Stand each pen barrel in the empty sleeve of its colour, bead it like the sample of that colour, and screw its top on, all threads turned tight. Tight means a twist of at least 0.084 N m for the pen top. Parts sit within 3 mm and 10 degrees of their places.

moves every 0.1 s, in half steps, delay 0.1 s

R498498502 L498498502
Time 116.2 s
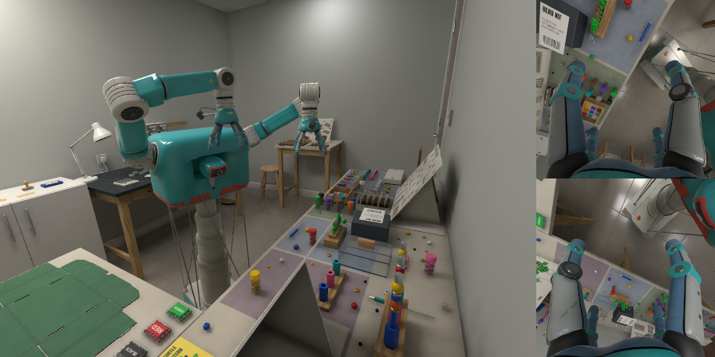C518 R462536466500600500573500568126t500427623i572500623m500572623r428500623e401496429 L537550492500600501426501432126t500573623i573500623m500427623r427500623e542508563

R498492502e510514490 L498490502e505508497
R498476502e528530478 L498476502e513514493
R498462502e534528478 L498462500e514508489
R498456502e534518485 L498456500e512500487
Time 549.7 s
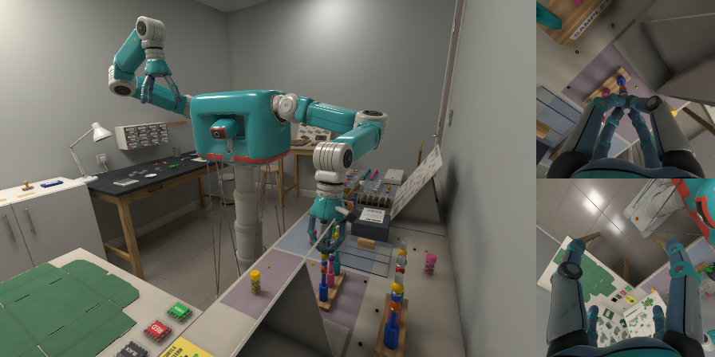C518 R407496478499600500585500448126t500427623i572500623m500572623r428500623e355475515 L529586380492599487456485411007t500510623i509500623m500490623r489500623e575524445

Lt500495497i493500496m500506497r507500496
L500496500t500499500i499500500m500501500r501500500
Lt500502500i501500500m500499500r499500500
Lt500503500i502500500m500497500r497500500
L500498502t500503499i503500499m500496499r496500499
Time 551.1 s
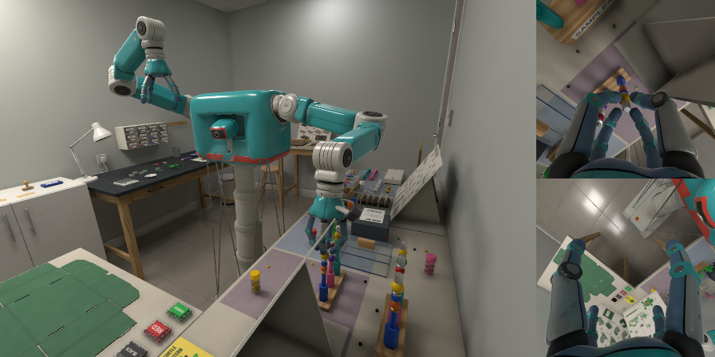C518 R407496478499600500585500448126t500427623i572500623m500572623r428500623e355476515 L529586379492599487460485410021t500517623i517500623m500483623r483500623e575525445

L502498502506444509500
L500498502506424511500
L500498502509412512500
L500498502509410512500
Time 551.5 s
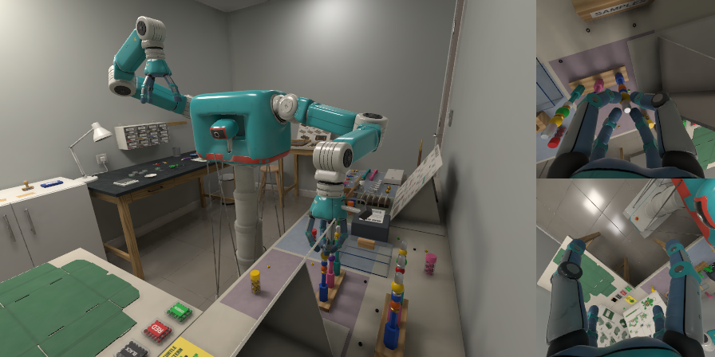C518 R407496478499600500585500448126t500427623i572500623m500572623r428500623e355476515 L529586379492599487508487401021t500517623i517500623m500483623r483500623e575526445

L502498502509410512500
L500498502509410512500
L500496500507408513500
L500496500507408513500e497518503
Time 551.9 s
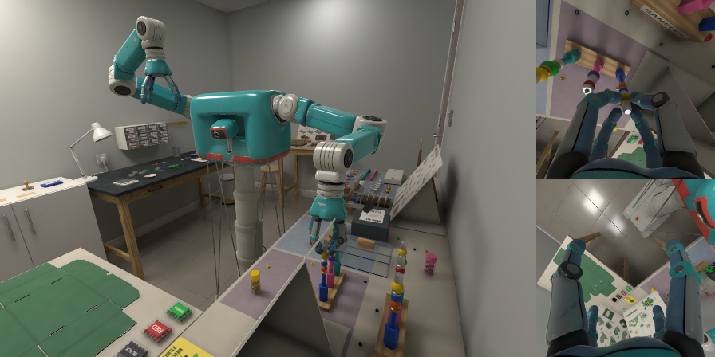C518 R407496478499600500585500448126t500427623i572500623m500572623r428500623e355476515 L529586379492599487570496429021t500517623i517500623m500483623r483500623e575528446

L500498502509410512500
L500498502509410512500
L502496502509408512500
L500498502509408512500
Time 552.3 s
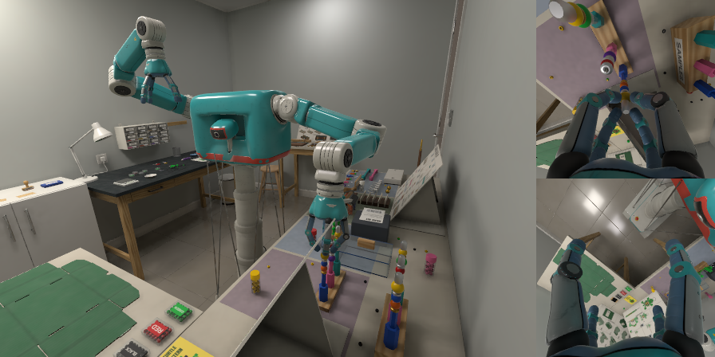C518 R407496478499600500585500448126t500427623i572500623m500572623r428500623e355476515 L529586379492599487598506482021t500517623i517500623m500483623r483500623e574531446

L500498502506418511500
L500498502506436509500
L500498500504458507500
hold
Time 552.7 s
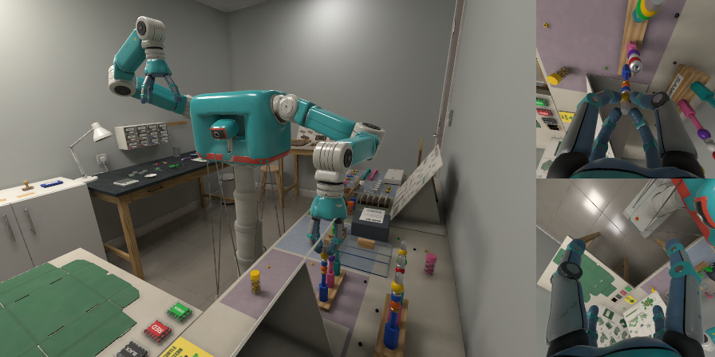C518 R407496478499600500585500448126t500427623i572500623m500572623r428500623e355476515 L529586380492599487588513545021t500517623i517500623m500483623r483500623e573534447

L500498502500496500500
hold
hold
Lt500494500i494500500m500505500r505500500
hold
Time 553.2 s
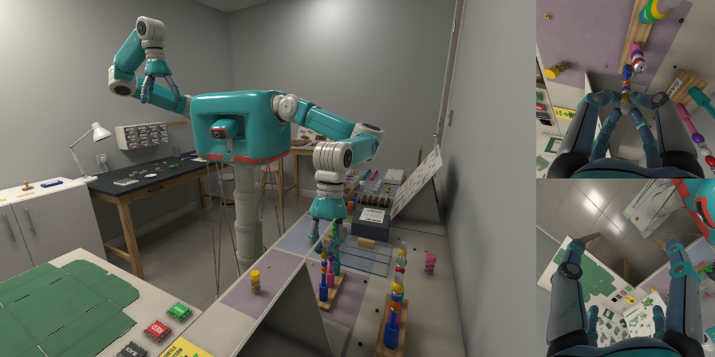C518 R407496478499600500585500448126t500427623i572500623m500572623r428500623e355476515 L529586379492599486586514549021t500517623i517500623m500483623r483500623e573534447

Lt500494500i494500500m500505500r505500500
Lt500494500i494500500m500506500r506500500
Lt500494500i494500500m500506500r506500500
Lt500498498i496500498m500504498r503500498
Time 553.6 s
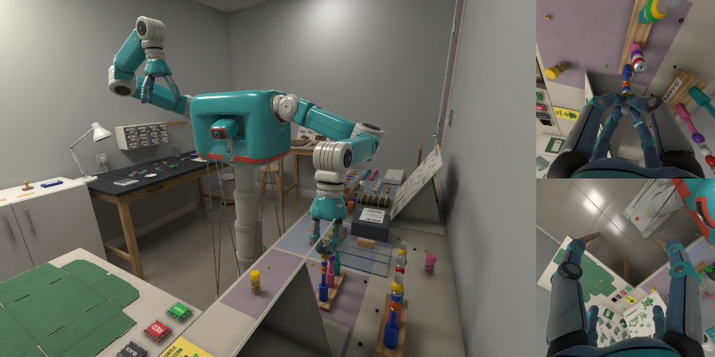C518 R407496478499600500585500448126t500427623i572500623m500572623r428500623e355476515 L529586379492599486586514549010t500511624i511500624m500488624r487500624e573534447

Lt500495496i491500494m500509494r508500495
Lt500492494i487500491m500514491r513500492
L502498502500508500500t500490495i486500492m500515492r514500492
L500498502497524497500t500491495i487500493m500514492r514500492
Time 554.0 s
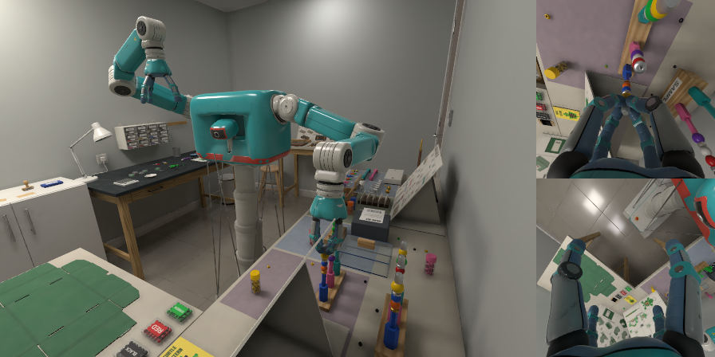C518 R407496478499600500585500448126t500427623i572500623m500572623r428500623e355476515 L529586379492599486586514549007t500509623i509500623m500489623r488500623e573534447

L500498502497538495500i488500493
L500496500496548493500
L502496500494564491500t500492496
L502496502492584490500
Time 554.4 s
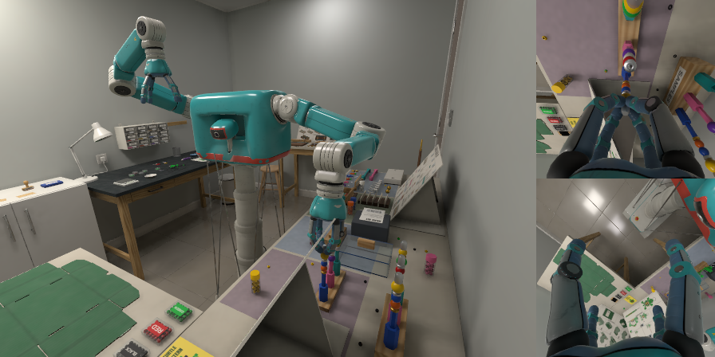C518 R407496478499600500585500448126t500427623i572500623m500572623r428500623e355476515 L529586379492599487596511524007t500509623i509500623m500489623r489500623e573533446

L500496502491596488500
L500496502491600486500
L500496500489600486500
L500496502489602486500
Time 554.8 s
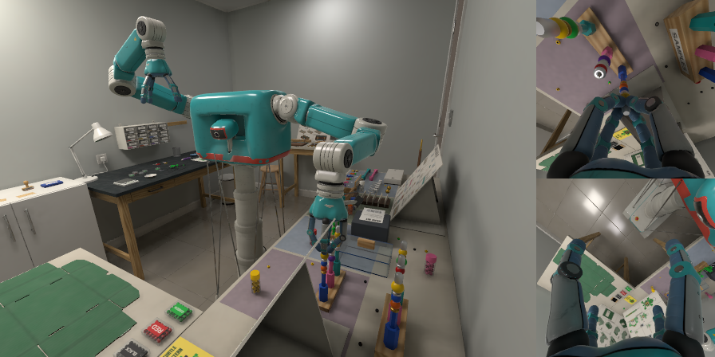C518 R407496478499600500585500448126t500427623i572500623m500572623r428500623e355476515 L529586379492599487590501456007t500509623i509500623m500489623r488500623e574530446

L500496502491602486500e502494502
L500496502491600486500
L500496500491600486500
L500496502491602486500
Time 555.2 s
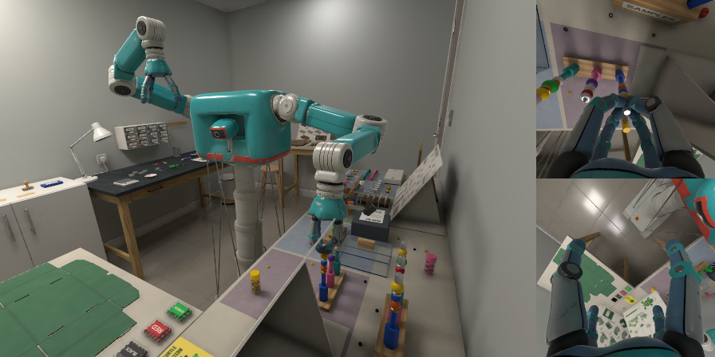C518 R407496478499600500585500448126t500427623i572500623m500572623r428500623e355475515 L529586379492599487542491410007t500509623i509500623m500489623r488500623e575527446

L500496502491592488500
L502498502494572491500t500491495i489500494m499513493
L502498502495546495500
L500496502497520497500m499513493
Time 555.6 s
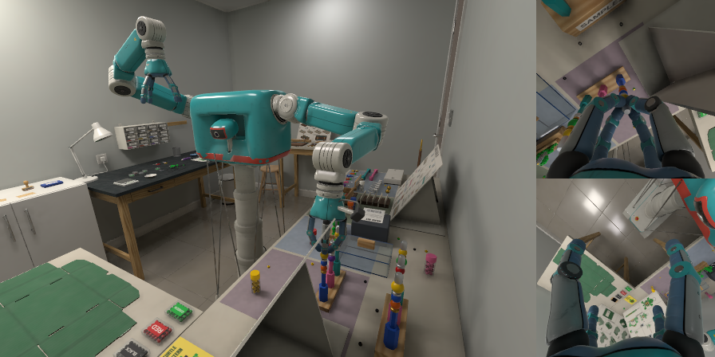C518 R407496478499600500585500448126t500427623i572500623m500572623r428500623e355475515 L529586379492599487467485407007t500509623i509500623m500489623r488500623e575525445

Lm499513493
Lm499513493
Lm498513493
Lm498513494
Lm498512494r514500492
Lm498513494
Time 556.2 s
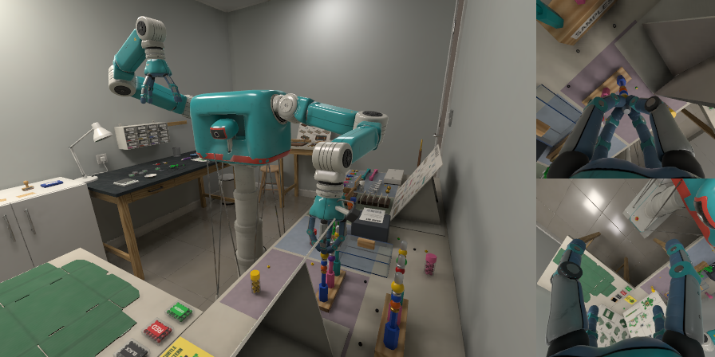C518 R407496478499600500585500448126t500427623i572500623m500572623r428500623e355475515 L529586379493599487458485410007t500509623i509500623m500489623r489500623e575525445

Lm498513493
Lm498513493
Lm498513493
Lm498513493
Lt500493496i491500495m499510495r511500494
Lt500498499i497500499m499503499r504500499
Lt500501500i501500500m500499500r499500500
Lt500502500i502500500m500498500r498500500
Lt500503499i503500499m500497499r497500499
Lt500504500i504500500m500496500r496500500
L500496502t500505500i506500500m500495500r495500500
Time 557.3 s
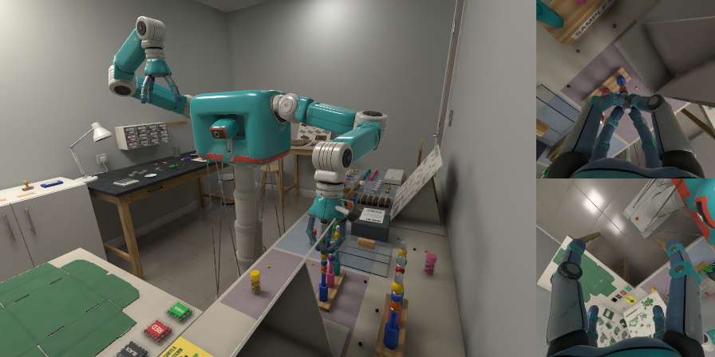C518 R407496478499600500585500448126t500427623i572500623m500572623r428500623e355475515 L529586379493599487458485410013t500513623i512500623m500487623r486500623e575525445

Lr498500500
Lm500498500r499500500
hold
hold
L502496502500496502500
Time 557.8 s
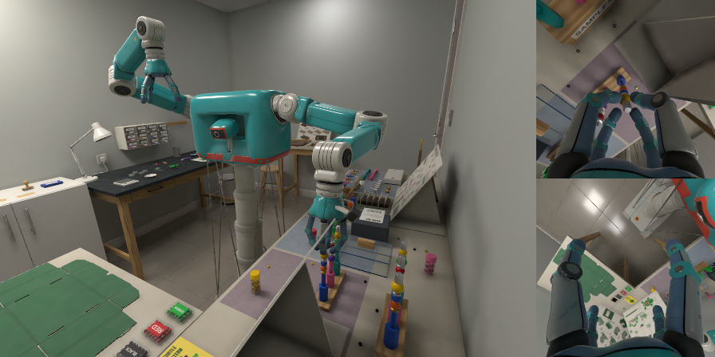C518 R407496478499600500585500448126t500427623i572500623m500572623r428500623e355475515 L529586380493599487458485410021t500517624i517500623m500483623r483500623e575525445

L502496502500490502500
L500498502503472503500
L500498502506452507500
L500498500506430511500
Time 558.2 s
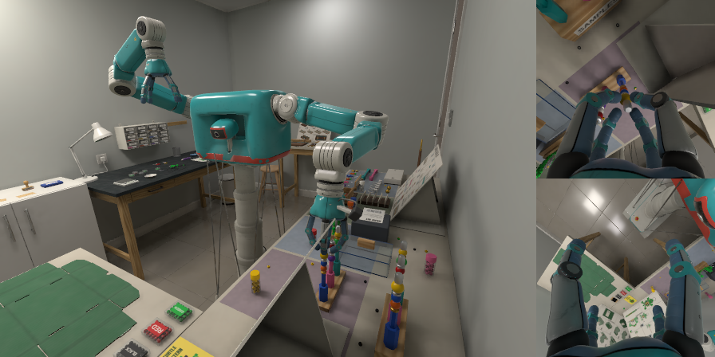C518 R407496478499600500585500448126t500427623i572500623m500572623r428500623e355475515 L529586380492599487464485408021t500517624i517500623m500483623r483500623e575525445

L500498500507412513500
L500498502509406512500e499516504
L500498502509404512500
L502498502509402512500
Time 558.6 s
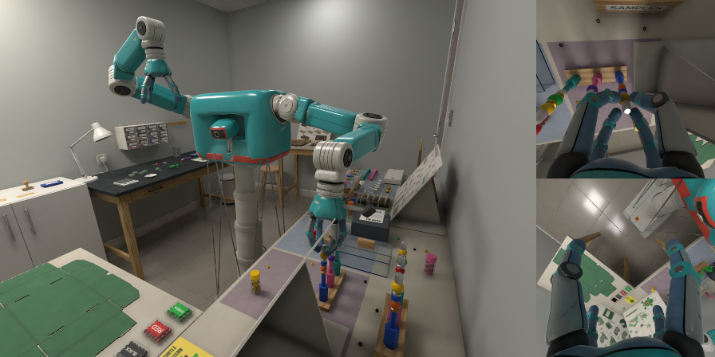C518 R407496478499600500585500448126t500427623i572500623m500572623r428500623e355475515 L529586380492599487530490405021t500517624i517500623m500483623r483500623e575527445

L500496502509404514500
L500496502509404514500
L502498502509402512500
L502498500509402512500
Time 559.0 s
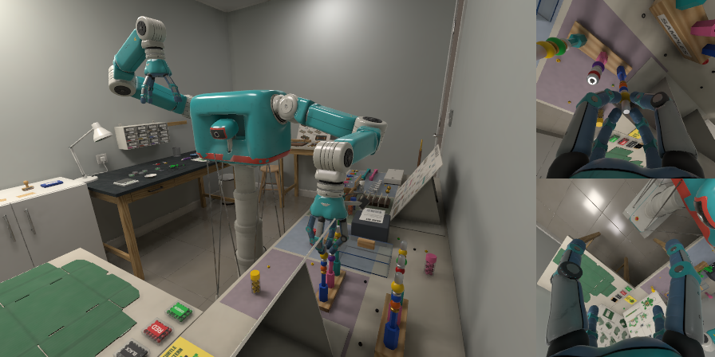C518 R407496478499600500585500448126t500427623i572500623m500572623r428500623e355475515 L529586380492599487587501450021t500517624i517500623m500483623r483500623e575529446

L500498500509404514500e495520503
L500498502509404512500
L500498502509406512500
L500496502506422511500
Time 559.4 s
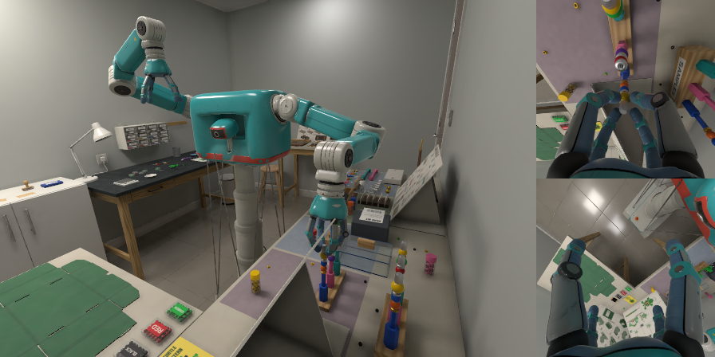C518 R407496478499600500585500448126t500427623i572500623m500572623r428500623e355475515 L529586379492599487597511522021t500517624i517500623m500483623r483500623e574533447

L500496502504442507500
L500498502503468503500
L500498502500490502500
hold
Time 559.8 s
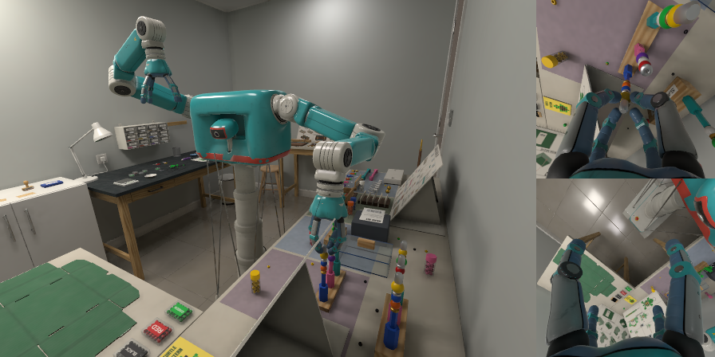C518 R407496478499600500585500448126t500427623i572500623m500572623r428500623e355475515 L529586380492599487577514563021t500517624i517500623m500483623r483500623e573535447

hold
Lt500495500i496500500m500503500r504500500
Lt500494500i495500500m500504500r505500500
Lt500494500i495500500m500504501r505500500
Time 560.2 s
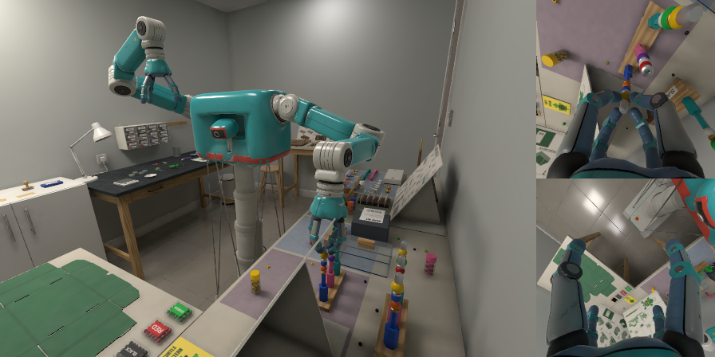C518 R407496478499600500585500448126t500427623i572500623m500572623r428500623e355475515 L529586380492599486576515563018t500515624i516500623m500484623r484500623e573535447

Lt500494500i494500500m500505501r506500500
Lt500494500i494500500m500505500r506500500
Li494500499m500503499r506500499
Lt500497497i495500497m500507496r505500497
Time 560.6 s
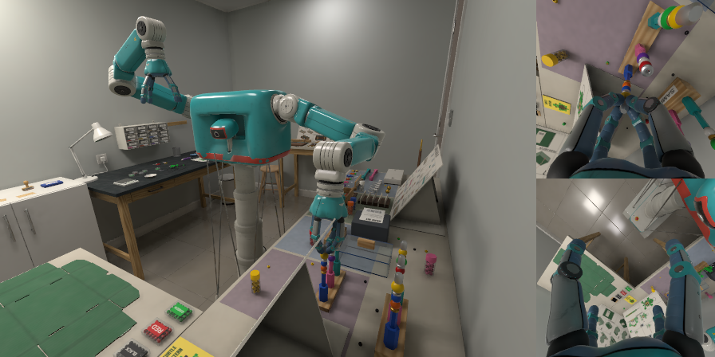C518 R407496478499600500585500448126t500427623i572500623m500572623r428500623e355475515 L529586380492599486576515563009t500509625i511500624m500487625r489500624e573535447

Lt500493495i490500494m500512493r509500494
Lt500490493i486500491m500517491r514500491
Lm500516492
L500498500500502500500t500491495
L500498500500514498500m500515492
L500498502497530497500
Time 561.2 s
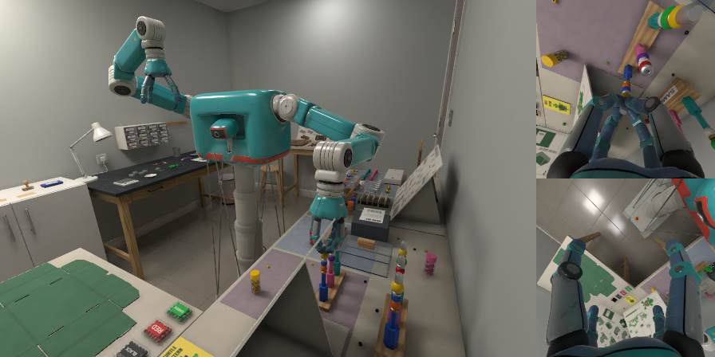C518 R407496478499600500585500448126t500427623i572500623m500572623r428500623e355475515 L529586380492599486577515562007t500508623i510500623m500488624r490500623e573535447

L502498502495542495500
L500498502494552493500
L500496502494570489500
L500496502493586487500
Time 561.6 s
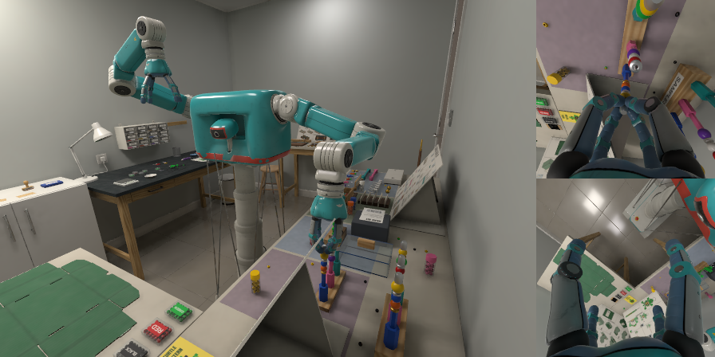C518 R407496478499600500585500448126t500427623i572500623m500572623r428500623e355475515 L529586380492599486592513536007t500508623i510500623m500487624r490500623e574533447

L500498502491594488500
L500496502491596488500
L502496502491596486500
L500498500491594488500
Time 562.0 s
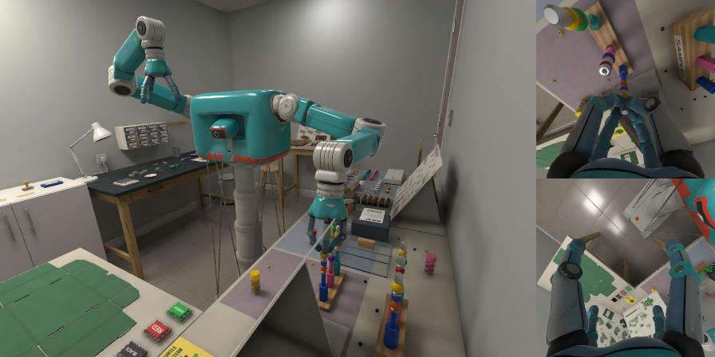C518 R407496478499600500585500448126t500427623i572500623m500572623r428500623e355475515 L529586380492599487595504468007t500508623i510500623m500488624r490500623e574530446

L500496502491594488500e502496500
L500496502491594486500
L500498502491596486500
L502496502491596488500
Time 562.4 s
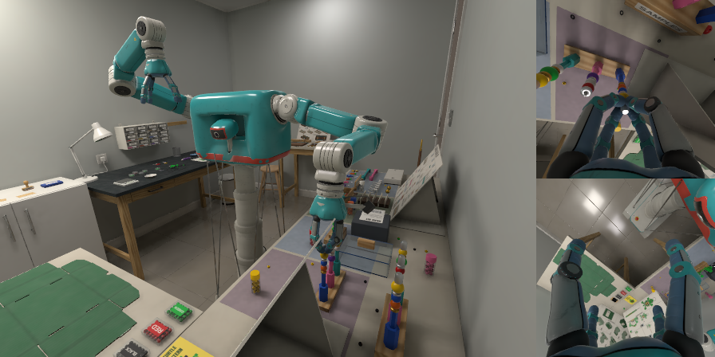C518 R407496478499600500585500448126t500427623i572500623m500572623r428500623e355476515 L529586380492599487549492413007t500508623i510500623m500488623r490500623e575528446

L502496502491596488500
L502498502491592488500
L500498502492576490500
L500496502494556493500
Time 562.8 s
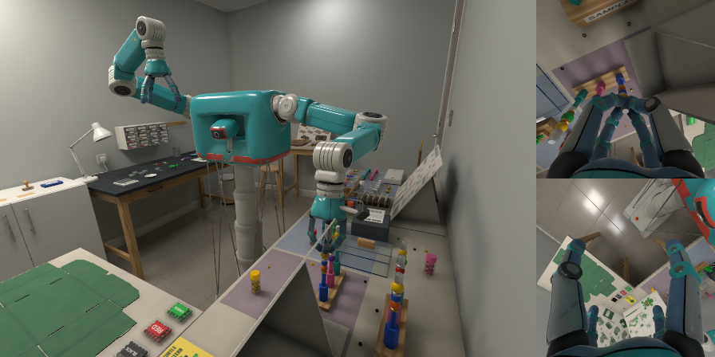C518 R407496478499600500585500448126t500427623i572500623m500572623r428500623e355476515 L529586379492599487479486403007t500508623i510500623m500488623r490500623e575525445

L500496502497532497500
hold
hold
Lt500493496i490499495m500511495r510499495
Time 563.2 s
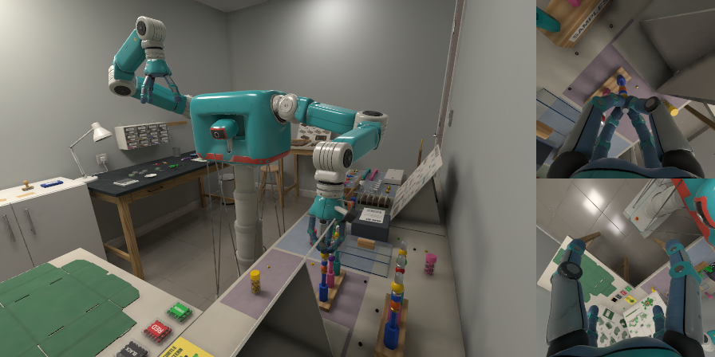C518 R407496478499600500585500448126t500427623i572500623m500572623r428500623e355476515 L529586380492599487453485413007t500509623i510500623m500488623r490500623e575525445

Lt500498499i497500499m500504499r504500499
Lt500501500i501500500m500499500r499500500
Lt500502500i502500500m500498500r498500500
L502498502t500503499i503500499m500497499r497500499
Lt500503499i504500499m500496499r496500499
Lt500506499i505500500m500496500r495500500
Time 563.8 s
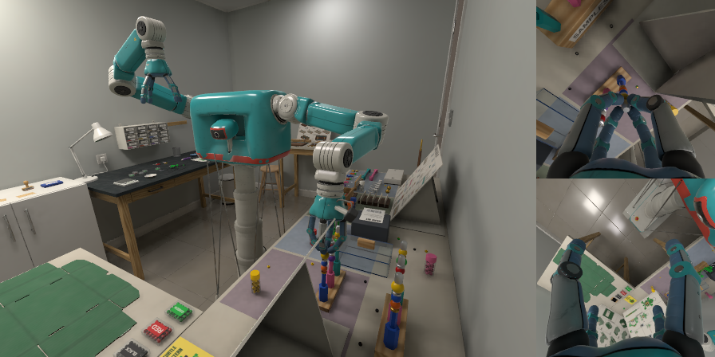C518 R407496478499600500585500448126t500427623i572500623m500572623r428500623e355476515 L529586380492599487453485413013t500513623i513500623m500486623r487500623e575525445

hold
Lt500503500
hold
hold
L500496502500496500500
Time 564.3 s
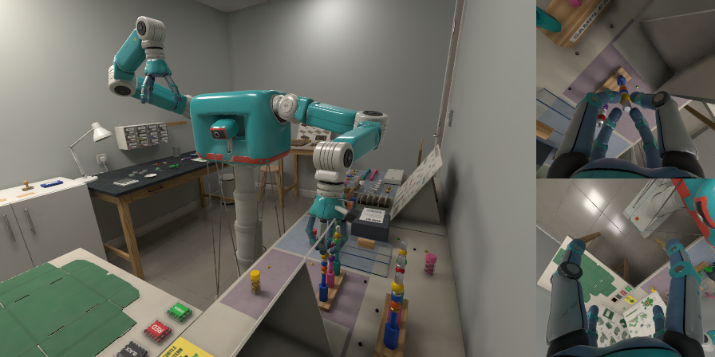C518 R407496478499600500585500448126t500427623i572500623m500572623r428500623e355476515 L529586380492599487453485413021t500518623i517500623m500483623r483500623e575525445

L500496502500488502500
L500496500501472504500
L500498500504452507500
L500498502506428511500
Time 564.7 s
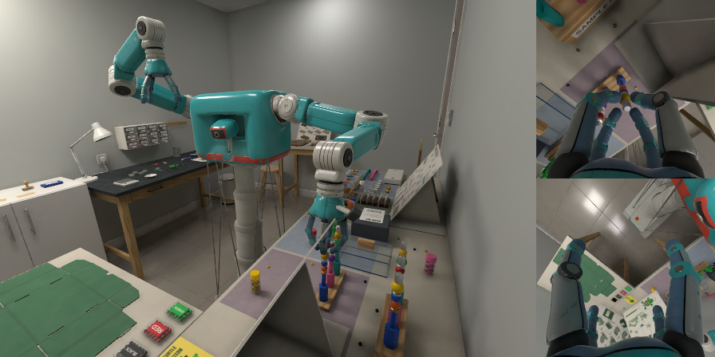C518 R407496478499600500585500448126t500427623i572500623m500572623r428500623e355476515 L529586379492599486463484408021t500518623i517500623m500483623r483500623e575525445

L500498502509410512500
L500498502509404514500
L500498502509402514500e497518503
L500498502509400514500
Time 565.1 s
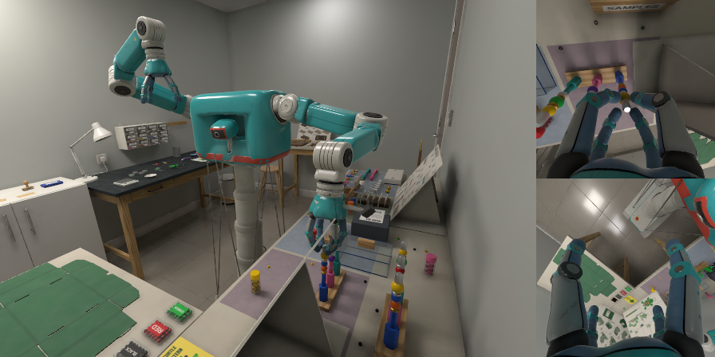C518 R407496478499600500585500448126t500427623i572500623m500572623r428500623e355476515 L529586379492599486526489404021t500518623i517500623m500483623r483500623e575526445

L502498502509400512500
L502498502509402512500
L500496500509402514500
L500498502509402514500
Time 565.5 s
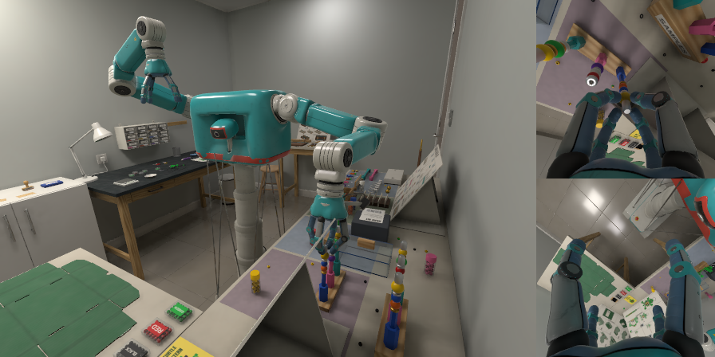C518 R407496478499600500585500448126t500427623i572500623m500572623r428500623e355475515 L529586380492599486586500449021t500518623i517500623m500483623r483500623e575529446

L500498502509402514500
L500496500509402514500
L500498502509404512500e495522503
L500498502506420511500
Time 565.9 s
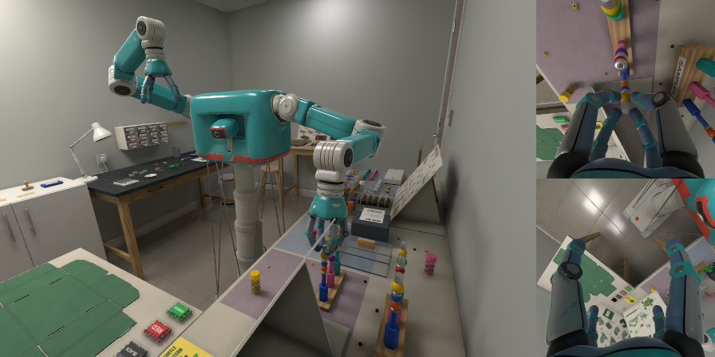C518 R407496478499600500585500448126t500427623i572500623m500572623r428500623e355475515 L529586379492599486597511521021t500518623i517500623m500483623r483500623e574532447

L500498502506440509500
L500498502503468505500
L502496500500490502500
L502496500
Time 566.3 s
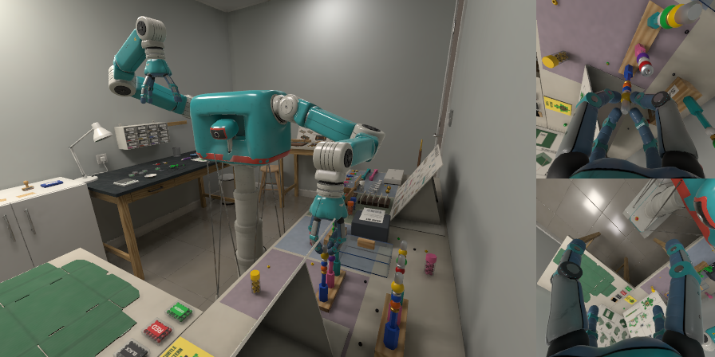C518 R407496478499600500585500448126t500427623i572500623m500572623r428500623e355476515 L529586380492599487577515562021t500518623i517500623m500483623r483500623e573535447

hold
L500498502t500496500i496500500m500504500r504500500
Li495500500m500505500r505500500
Lt500495500i495500500m500505500r505500500
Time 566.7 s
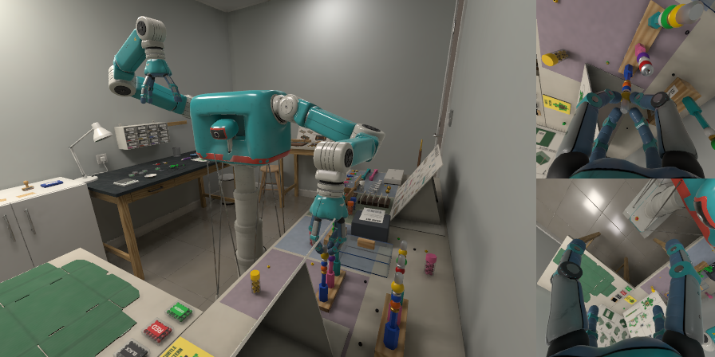C518 R407496478499600500585500448126t500427623i572500623m500572623r428500623e355476515 L529586379492599486576515563018t500516623i516500623m500484623r484500623e573535447

Lt500495500i494500500m500505500r506500500
Lt500495500i494500500m500505500r506500500
Lt500495500i494500500m500501500r506500500
Lt500498499i496500498m500504498r505500498
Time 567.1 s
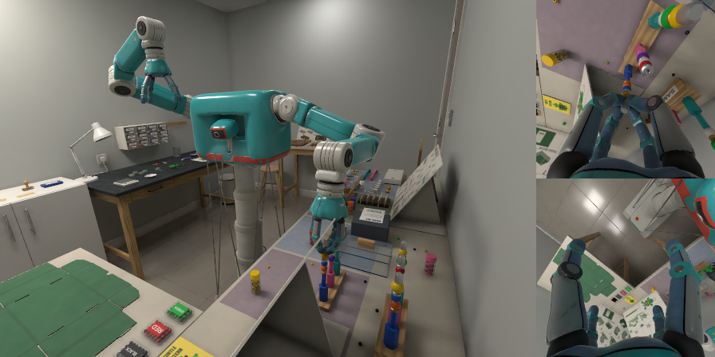C518 R407496478499600500585500448126t500427623i572500623m500572623r428500623e355476515 L529586379492599486576515563009t500511624i511500624m500488624r489500625e573535447

Lt500496497i491500494m500510494r510500494
Lt500492495i486500491m500515492r515500491
Lt500492495i486500491m500515492r515500491
L500496502500502498500r514500491
L500496502500514498500i487500492m500513492
